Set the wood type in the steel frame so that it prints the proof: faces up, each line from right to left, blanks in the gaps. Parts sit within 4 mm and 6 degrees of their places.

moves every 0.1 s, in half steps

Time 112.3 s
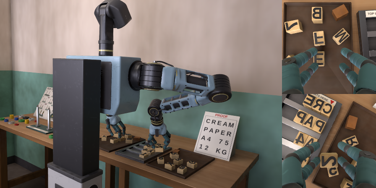C507 R525603561512591540599492488035t519474631i519526631m481526631r481473631e579523502 L468606616529592527570499429047t519532631i519469631m481468631r481531631e395517625

R392504517500382497500 L431506555503576500500e352512417
R395508514500384497500 L431506555503576500500e382508417
R398510512500386497500e482484562 L433508554503576500500e413504428
R410510510502398499500r500504499e479488559 L439508549502568499500
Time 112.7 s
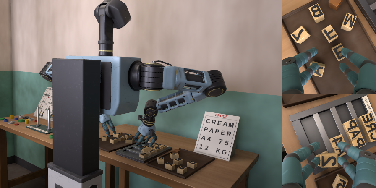C507 R506604564485591538581489557035t519474631i519526631m481526631r481473631e577520513 L456607625538592511530499405047t519532631i519469631m481468631r481531631e371518611

R430508508501420502500 L453506538502554499500
R455506504501448502500 L471502525502536499500
R478504501501474502500m500496499
hold
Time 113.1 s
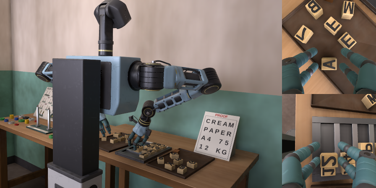C507 R498605565474591533560489579035t519474631i519526631m481526631r481473631e573518520 L451608630541591504510499401047t519532631i519469631m481468631r481531631e367518606

Rr500505499
hold
hold
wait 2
R502500496m500495499
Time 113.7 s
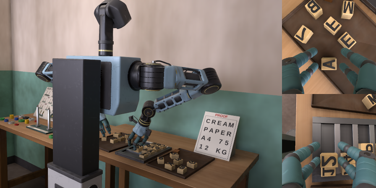C507 R498605565473591533560489579035t519474631i519526631m481526631r481474631e573518521 L451608629541591504510500401047t519532631i519469631m481468631r481531631e367518606

hold
hold
hold
R503514498499500498500 L500508497
R505528496499502498500e501528494 L500516497
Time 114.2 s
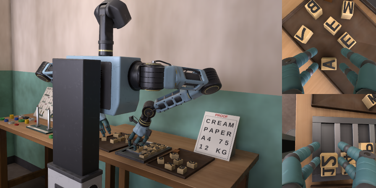C507 R498606564474591532560489579035t519474631i519526631m481526631r481474631e573518520 L451608629541591504510500401047t519532631i519469631m481468631r481531631e367518607

R505532496e502538489 L500522497501500502500
R505526496r500506499e500536487 L499522498
R502516493500500500500 L500516497
R500508493498500501500 L500512497
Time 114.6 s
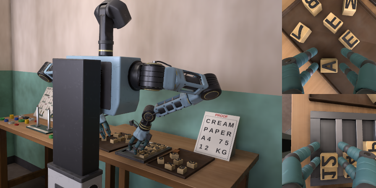C507 R499611564474591532561490579035t519474631i519526631m481526631r481474631e574524519 L452612629540592504510500400047t519532631i519469631m481468631r481531631e369518609

R498504494497500502500
R500506497494500505500
R504508499490500507500m500494498
R507508500490500507500e502498496
